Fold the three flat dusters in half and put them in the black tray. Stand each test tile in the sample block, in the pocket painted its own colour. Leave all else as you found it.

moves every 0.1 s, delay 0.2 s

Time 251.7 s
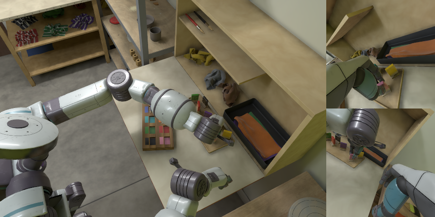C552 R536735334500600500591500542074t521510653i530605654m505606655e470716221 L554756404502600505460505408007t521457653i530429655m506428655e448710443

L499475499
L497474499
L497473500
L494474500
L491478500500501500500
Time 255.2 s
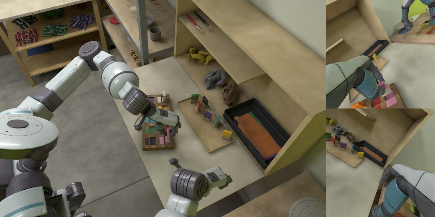C552 R536735334500600500591500542074t521510653i530605654m505606655e470716221 L500747401505600500400505493007t521457653i530429655m506428655e407712495

hold
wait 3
L500500501
L500501501
L500502501
L500502500
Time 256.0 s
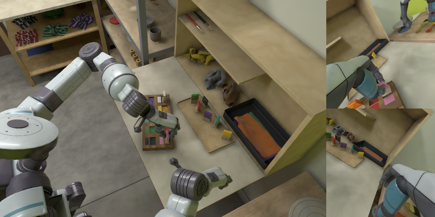C552 R536735334500600500591500542074t521510653i530605654m505606655e470716221 L499749401505600500400505493007t521457653i530429655m506428655e407714495

L500502500
L500503500
L500504500e499500501
L500504500e499500501
L500504500e499500501
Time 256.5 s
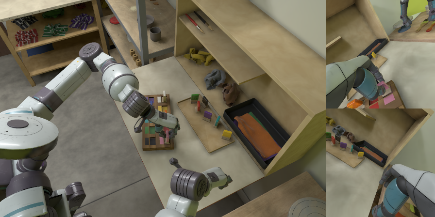C552 R536735334500600500591500542074t521510653i530605654m505606655e470716221 L499750401505600500400505493007t521457653i530429655m506428655e407715496

L500503500
L500503500
hold
hold
Lt502492498i500506498
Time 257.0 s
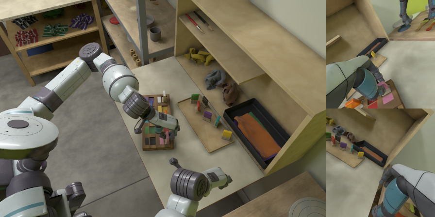C552 R536735334500600500591500542074t521510653i530605654m505606655e470716221 L499752401505600500400505493007t521457653i530429655m506428655e407715496

Lt501497499i500502499m500501499
Lt500501500i500499500m500499500
hold
Li500499500m500499500
Lt500501500i500499500m500498500
Lt500503500i500497500m500497500
Lt500507500i500492500m500493500
Li500493500
Lt500503500m500496500
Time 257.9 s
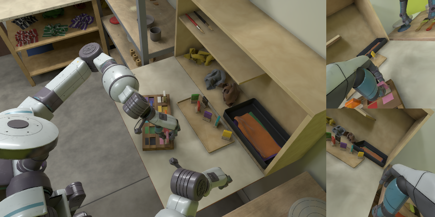C552 R536735334500600500591500542074t521510653i530605654m505606655e470716221 L499753401505600500400505493013t521460653i530427655m506426655e407715496

Lt500499500m500499500
hold
Lt500499500
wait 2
L500494500
L500488500
L500482500
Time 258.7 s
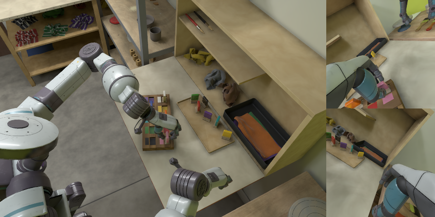C552 R536735334500600500591500542074t521510653i530605654m505606655e470716221 L499753401505600500400505493023t521463653i530420655m506420655e407715496

L501481501
L506480504
L512482508500499500500e502490496
L517489512500494500500e504491495
L520496514500488500500e508491492
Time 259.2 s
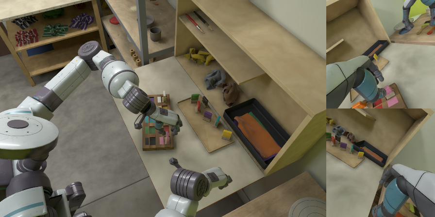C552 R536735334500600500591500542074t521510653i530605654m505606655e470716221 L501744402505600500400505493023t521463653i530420655m506420655e407712495

L524501515500485500500
L527500516500484499500
L528500519501484499500
L529501520501484500500e515496487
L531500520501484500500e515494486
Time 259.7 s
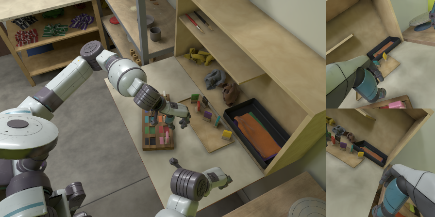C552 R536735334500600500591500542074t521510653i530605654m505606655e470715221 L512742410505600501404505472023t521463653i530420655m506420655e411708491

L532501520500484499500e515496486
L532501521500484499500e516498485
L532502521501484499500e517499484
L531501521501484499500e516496483
L530502520501484500500
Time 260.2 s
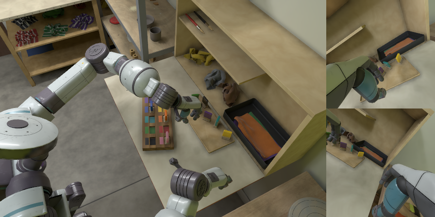C552 R536735334500600500591500542074t521510653i530605654m505606655e470715221 L528742420504600502415504447023t521463653i530420655m506420655e418707485

L529499519501485499500
L526502517501485499500
L524502515501484499500
L522502514501484500500e517498478
L518503511501484500500e516496478
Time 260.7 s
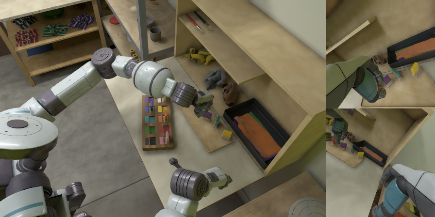C552 R536735334500600500591500542074t521510653i530605654m505606655e470715221 L542743430503600503433505426023t521463653i530420655m506420655e427706475

L514502509501485499500
L511505507501490499500
L510507507
L507513505
L505515503
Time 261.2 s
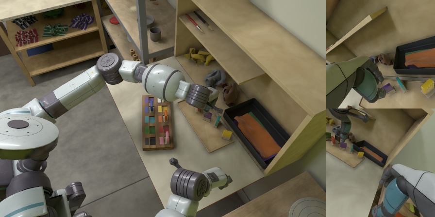C552 R536735334500600500591500542074t521510653i530605654m505606655e470716221 L550744435502600505451505413023t521463653i530420655m506420655e435706465

L503516501
L501515501
L500515500
L499515500e500505502
L500513500
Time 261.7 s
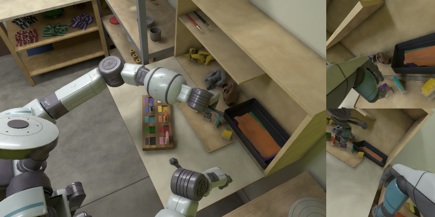C552 R536735334500600500591500542074t521510653i530605654m505606655e470716221 L552752436503600505451506413023t521463653i530420655m506420655e436710465

L500509500
L500505500
hold
hold
Lt500497500i500505500m500504500
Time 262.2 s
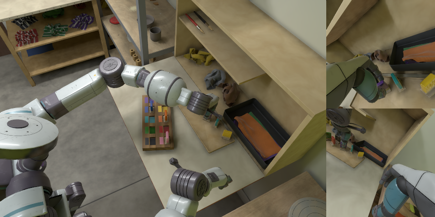C552 R536735334500600500591500542074t521510653i530605654m505606655e470716221 L552756436503600505451506413023t521463653i530420655m506420655e436712466

L500500500t500495500i500506500m500505500
Li500507500m500505500
Lt500495500i500507500m500506500
Lt500496500i500507500m500505500
Lt500496500i500507499m500506500
Lt500498499i499503498m500501499
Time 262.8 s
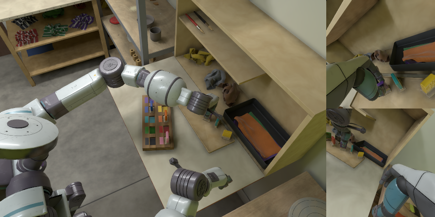C552 R536735334500600500591500542074t521510653i530605654m505606655e470716221 L552756436503600505451506413010t521458653i530428655m506427655e436712466

Lt501492497i499505497m500501498
Lt501487496i499507497m500502498
hold
Li500508498
hold
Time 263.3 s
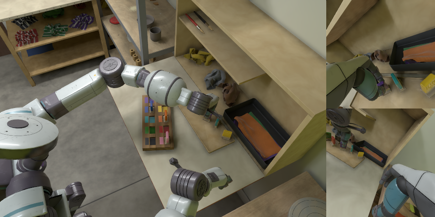C552 R536735334500600500591500542074t521510653i530605654m505606655e470716221 L552757436503600505451506413008t521457653i530430655m506428654e436712466

Li500509497
hold
hold
L500492500
L500485500
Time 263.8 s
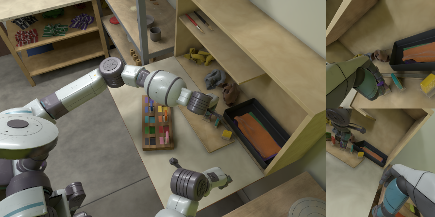C552 R536735334500600500591500542074t521510653i530605654m505606655e470716221 L552756436503600505451506413007t521457653i530430655m506428654e436712466

L500477500
L499476499
L498473500e497483498
L496473501
L494474503
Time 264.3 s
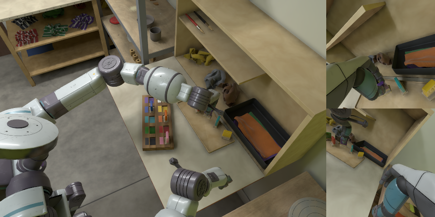C552 R536735334500600500591500542074t521510653i530605654m505606655e470715221 L552748436503600505451506413008t521457653i530430655m506428654e436709465

L491478503499501500500
L487486505500506500500
L482493508500512501500
L476497510500515501500
L470497513499516500500
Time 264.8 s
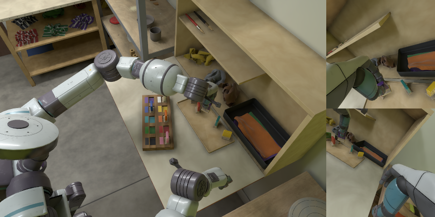C552 R536735334500600500591500542074t521510653i530605654m505606655e470716221 L547738437503600505447506416008t521457653i530430655m506428654e432703467

L464497514499516500500e461501541
L459498516500516500500
L456497517500516501500
L453499518499516501500
L452498519499516501500
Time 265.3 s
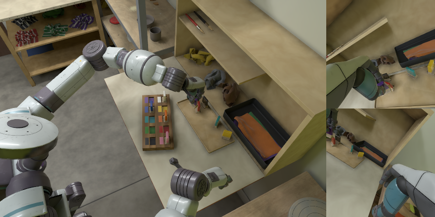C552 R536735334500600500591500542074t521510653i530605654m505606655e470715221 L530736444505600505426507433007t521457653i530430655m506428654e416704486

L450499520499515501500e446509535
L450498520499516501500e444508532
L451498519499516501500e444508528
L454499518499516501500
L458500517499516501500
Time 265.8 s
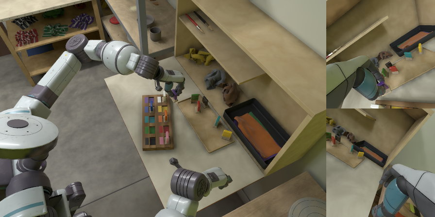C552 R536735334500600500591500542074t521510653i530605654m505606655e470715221 L506735453505600503410506456007t521457653i530430655m506428654e390708504

L463500515499516501500
L467499513499516501500
L473499511499515501500
L479500509499514501500
L486504506500510501500
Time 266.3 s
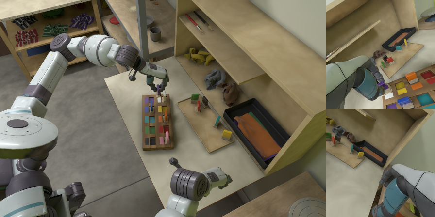C552 R536735334500600500591500542074t521510653i530605654m505606655e470715221 L487735461506600501402506482007t521457653i530430655m506428654e366714514

L490509504e485502503
L493514503
L493519503
L494523502
L495524502499500500500
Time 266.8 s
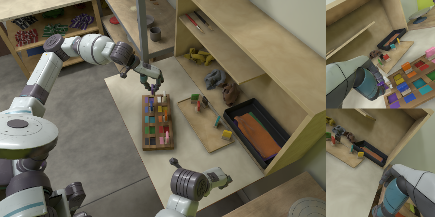C552 R536735334500600500591500542074t521510653i530605654m505606655e470715221 L481739463505600501400505493007t521457653i530430655m506428654e356717516

L496521502
L496517501
L498509500
L499504500
hold
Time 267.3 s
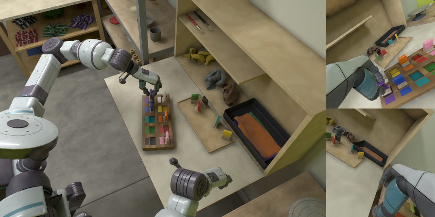C552 R536735334500600500591500542074t521510653i530605654m505606655e470715221 L478749464505600500400505493007t521457653i530430655m506428654e352722517

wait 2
L501500501500499500500
L501500501500498500500
L501501500500497500500
L501501500500497500500
L501502500
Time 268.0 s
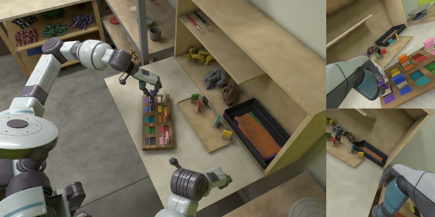C552 R536735334500600500591500542074t521510653i530605654m505606655e470715221 L479750464505600500400505492007t521457653i530430655m506428654e351723517

L500502500
L500503500
L500503500
L500504500
L500504500
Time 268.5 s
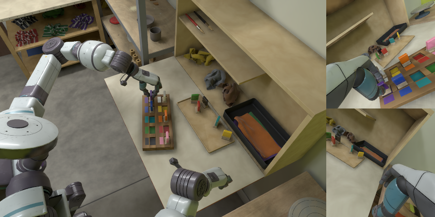C552 R536735334500600500591500542074t521510653i530605654m505606655e470715221 L479751464505600500401505489007t521457653i530430655m506428654e352723517

L499504500
L499503500
hold
hold
Lt502491498i500506498
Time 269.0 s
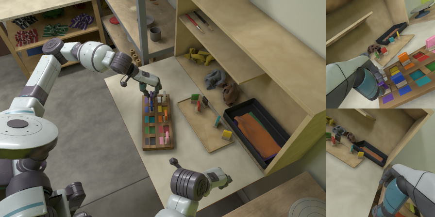C552 R536735334500600500591500542074t521510653i530605654m505606655e470715221 L479753464505600500401505489007t521457653i530430655m506428654e351724518

Lt501497499i500502499m500501499
Lt500501500i500499500m500499500
hold
Lt500501500i500499500m500499500
Lt500501500i500499500m500499500
Lt500503500i500497500m500497500
Lt500506500i500492500m500494500
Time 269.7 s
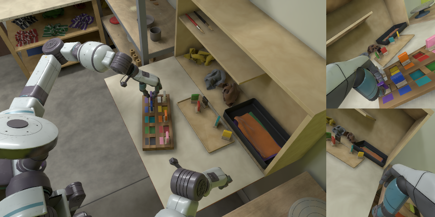C552 R536735334500600500591500542074t521510653i530605654m505606655e470715221 L479753464505600500401505489011t521459653i530429655m505427655e351724518

Lt500505500
Lt500502500
hold
Lt501499500
hold
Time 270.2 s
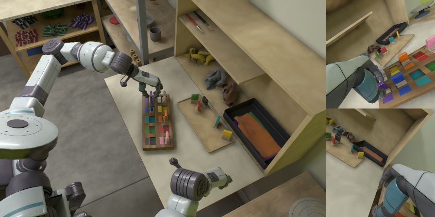C552 R536735334500600500591500542074t521510653i530605654m505606655e470715221 L479753464505600500401505489023t521464653i530420655m505420654e351724518

hold
L500494500
L500488500e502492499
L500482500
L501481499
L507480496
L513482493500499500500
